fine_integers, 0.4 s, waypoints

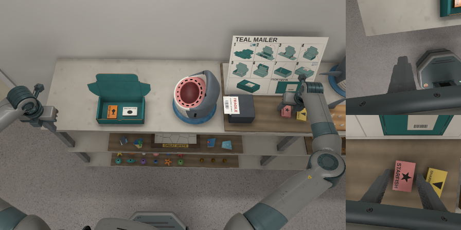R 685 -656 34, 17 -2 -99, -16 -99 0, 61. L 528 391 161, 0 0 -100, 1 -100 0, 0. Base. Camera 96 -105 1230, 42 0 -91, 0 -100 0
68523,-65650,3400,31099,-2534,2702,6132,52822,39098,16106,31377,232,17,0,0,0,0

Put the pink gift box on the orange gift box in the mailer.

68533,-65622,2914,31103,-2581,2670,5526,52824,39110,16116,31369,231,17,41,-2,3,-3
